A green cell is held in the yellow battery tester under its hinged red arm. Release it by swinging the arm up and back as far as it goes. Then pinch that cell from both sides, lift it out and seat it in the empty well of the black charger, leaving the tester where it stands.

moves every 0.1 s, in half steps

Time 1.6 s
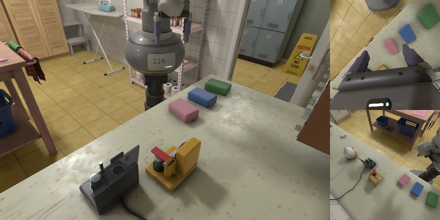C535 R509553425500600500597500526094e500435485

R500500500500500500481
R499502496
R495506486498498500462
R490514468497496497500
R484524448493492496460
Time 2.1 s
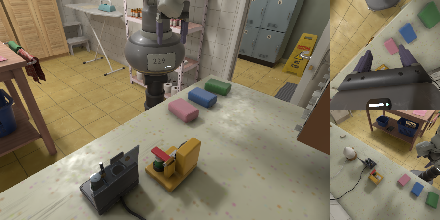C535 R509554423500600499596500527064e500436483

R478538424489488493474
R471548402484484490473
R467554388478480488500
R463558379475476485482
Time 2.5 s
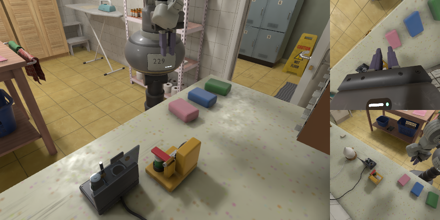C535 R505561409506600493594497535018e498441471

R464558375471472484500
R464560373470470482500
R464558373468470481500
R464558373466470481500
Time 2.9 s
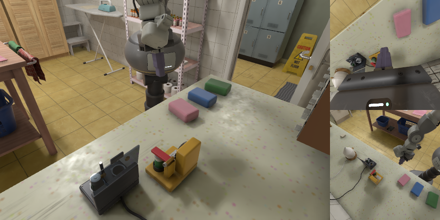C535 R500571389517596480586495550000e486450456

R464556373466470481500
R464556373468470481500
R464556375470472482500
R463554377473474483500
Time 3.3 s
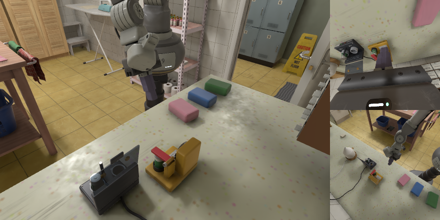C535 R494581368531590468576497565000e467466444

R467550388477478486500
R470544401480484489500
R478536424485488492500
R485526447489492495500
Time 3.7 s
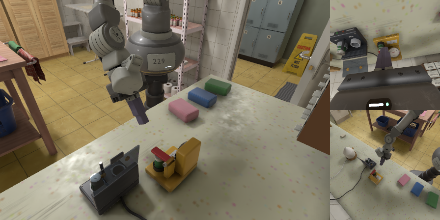C535 R489588352541584463568499573000e456485437

R490514468
hold
R498500493
hold
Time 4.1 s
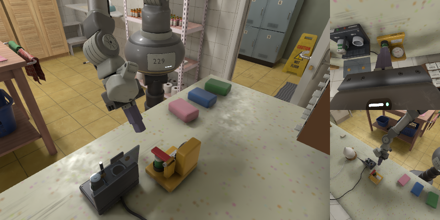C535 R488590347542582462567500574000e455490436

hold
hold
R502508499
R505518495
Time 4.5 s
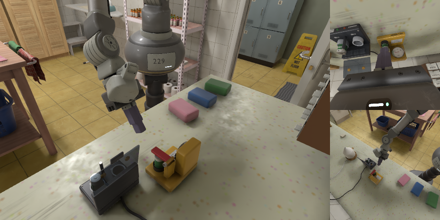C535 R488591347542582462567500574000e455490436

R509540488
R515554481500502500500
R521562474
R526556472
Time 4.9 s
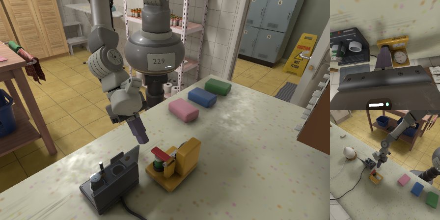C535 R491599344542582462567500574000e456497432

R528540472
R527522474
R522504479
R517490484
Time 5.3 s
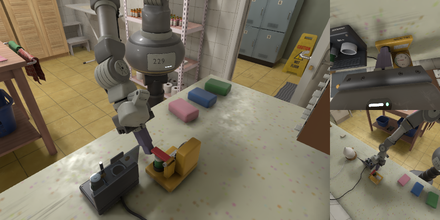C535 R495603340542582462567500574000e461503429

R508482492
R505474497
R502468499
R503460497
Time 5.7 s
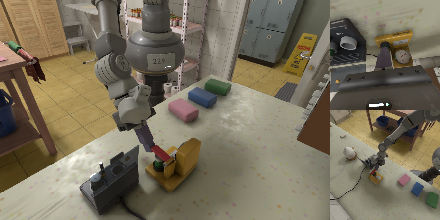C535 R496600339542582461568500574000e462501429

R508456494
R516452487
R524452479
R530456473
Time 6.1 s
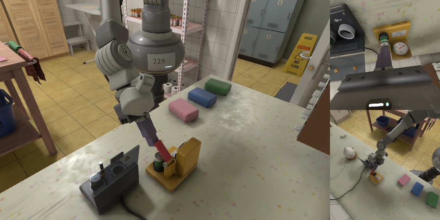C535 R498592337542582461568500574000e464497429

R535464468
R538472464
R538482466
R535490470
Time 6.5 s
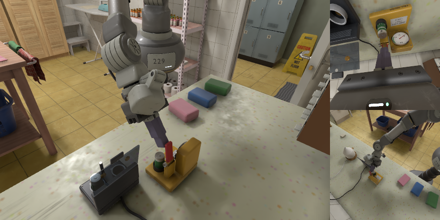C535 R504587331542582461568500574000e470497427

R527494474
R521498481500500500540
R513500489500500500540
R505500495498500500540
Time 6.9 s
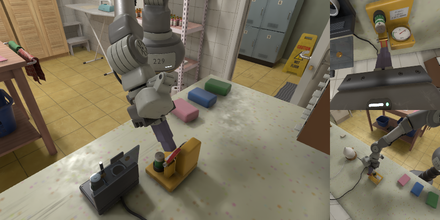C535 R508587328542582462567500574000e475500425

R500500498498500500540
R500498500498500500540
R502500500500500500536
hold
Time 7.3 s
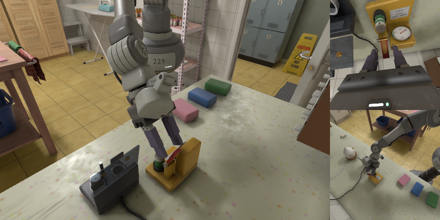C535 R508587328542582461568500574044e474500425

hold
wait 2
R492502506
R486508513499502498500
R476520523495508495500
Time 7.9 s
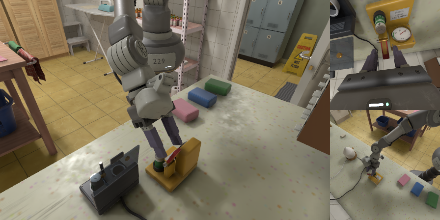C535 R507588328542582461568500574044e474500426

R468532529492512492500
R468544527490514491500
R476552521492514492500
R486554513493510494500
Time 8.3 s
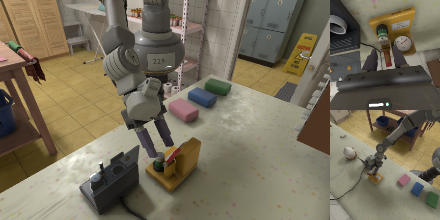C535 R502594332543578454573500569044e465500428

R494548507
R497536503
R500528502
hold
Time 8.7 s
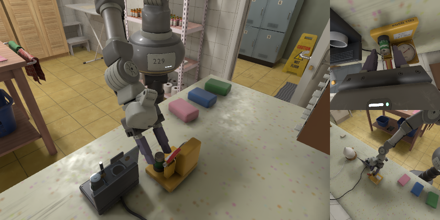C535 R501601333543576452574500567044e462505428

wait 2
R500500502500500500460
R500500502500500500460
R500500502500500500460
hold
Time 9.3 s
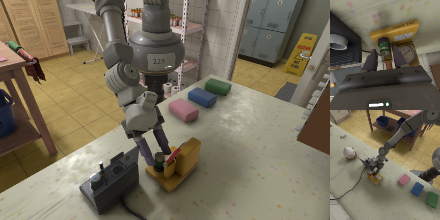C535 R501602333543576452574500567044e462506428

hold
R500498500500500500475
hold
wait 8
R500490500
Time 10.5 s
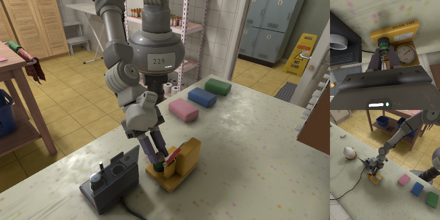C535 R501602333543577452574500567024e462506428

R500478500
R500460502
R498448501500502500500
R491438502500504500500
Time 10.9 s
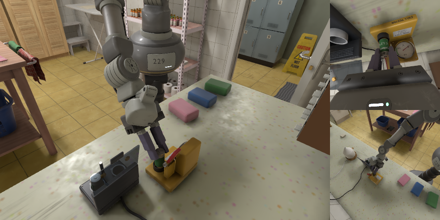C535 R501597333543576452575501567024e462502428

R483438502500508500500
R470444505500512500500
R457456506500514500500
R445470506500518500500
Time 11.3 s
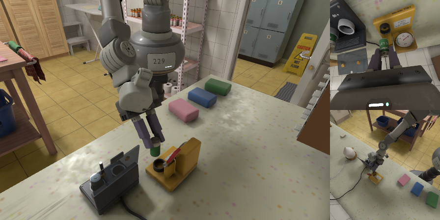C535 R498588334540576449578500562024e461494431

R435484504500518500500
R430492492500520500500
R424496481500520500500
R424498466500520500500
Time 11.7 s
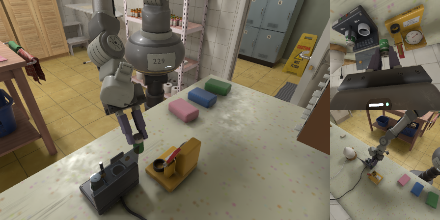C535 R488586334535576446584500555024e458492433

R430500459500518500500
R446500461500514500500
R464498470
R482498483
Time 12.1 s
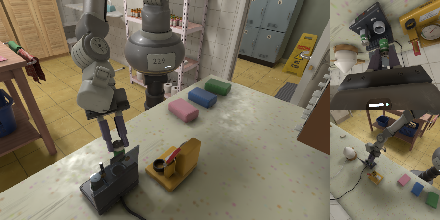C535 R477586327530577443589500546024e459496432

R491498494
hold
hold
hold
R500508500
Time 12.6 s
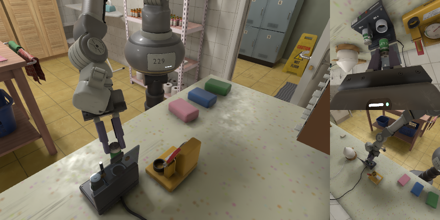C535 R476586326529577443589500546024e459496431

R500518502
R500536502
R500548502
R500548502
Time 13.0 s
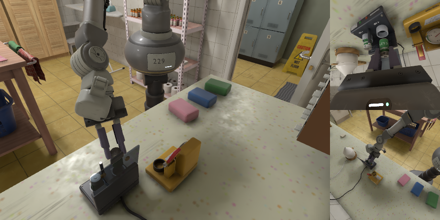C535 R476592326529577443589500546024e458500431

R498540501
R500532502
R500528502
R500528500
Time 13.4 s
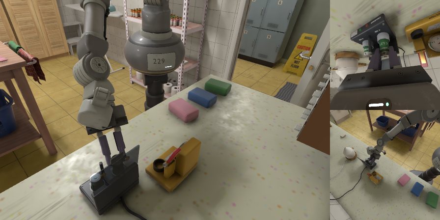C535 R475598326529576443589500546024e457505430

R500528500
R500532500
R500538500
R500538500
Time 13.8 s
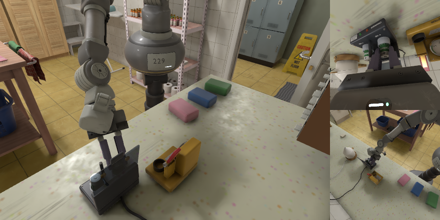C535 R475601326530576442589500546024e457508429

R500532500
R500532500
hold
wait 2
R500522500
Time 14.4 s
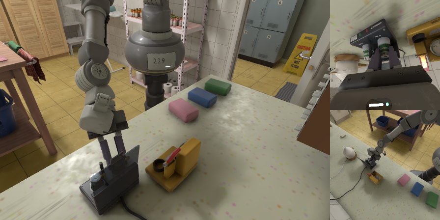C535 R475601326530575442589500546024e457509429

R500512500
R500504500
R500498500
R500496500
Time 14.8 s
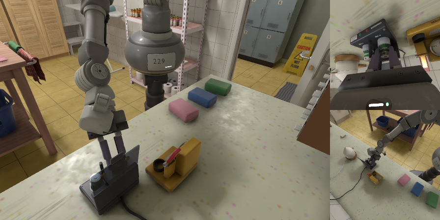C535 R475601326530576442589500546024e457508429

hold
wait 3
R500498500500500500511
hold
hold
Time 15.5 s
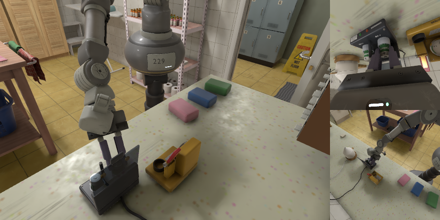C535 R475601326530577443589500546024e457508429

hold
hold
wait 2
R500490502
R499478504
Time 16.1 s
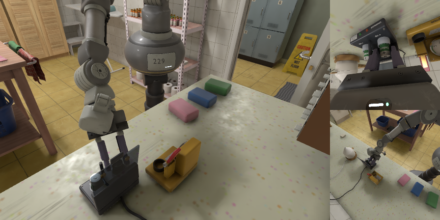C535 R475601326529577443589500546035e457508429

R496454509e501454511
R494434517500500500540
R486416531500500500540
R478410546500500500540
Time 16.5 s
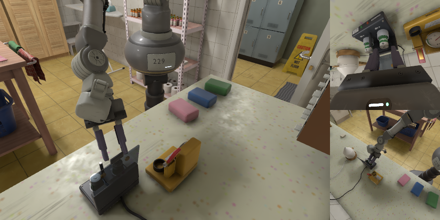C535 R474592328529576443589500546035e457499432

R471414557500500500540
R471424559500500500540
R477442550502500500538
R485460535
